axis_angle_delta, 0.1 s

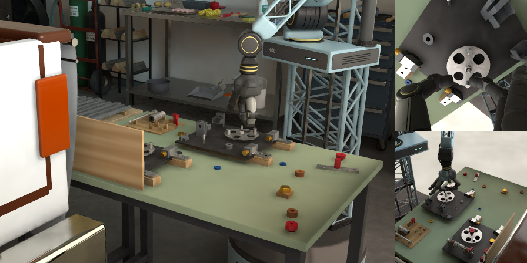R 514 173 82, 0 0 -100, -45 -89 0, 31, tips 0 -28 158, 30 121 160, 0 26 160, -30 121 160. Base. Camera 1804 1549 674, -59 -75 -32, -79 61 2

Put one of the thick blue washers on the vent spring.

position: 0.1 1.5 0.4; rotation: 0.00 0.00 1.00 9.0; gripper: 3.1; thumb: 0.0 0.0 0.0; index: 0.0 0.3 -0.4; middle: 0.0 0.0 0.0; ring: 0.0 0.4 -0.4
